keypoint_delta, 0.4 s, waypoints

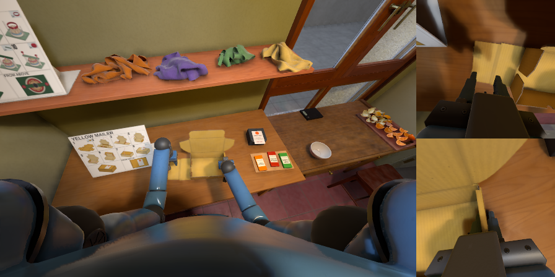R 114 885 402, 4 84 54, 100 -8 4, 15. L -226 811 360, 0 100 0, 100 0 4, 40. Base. Head 0 56. Camera 913, 0 83 56, 100 0 0

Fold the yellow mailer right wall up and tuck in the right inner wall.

R497504499515498503504496502 L590501506501499500501500499 B500500500 E501500
